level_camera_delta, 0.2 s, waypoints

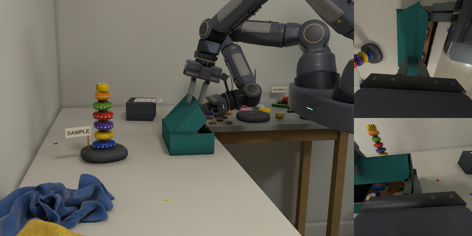R 48 315 1468, -96 24 -14, -14 0 99, 2. L 58 256 1352, -24 97 -4, 96 25 15, 25. Base. Camera 407, 0 22 97, 100 -1 0

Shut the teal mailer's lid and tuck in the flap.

R500499500500500500516 L501502500500500500497 B500500500
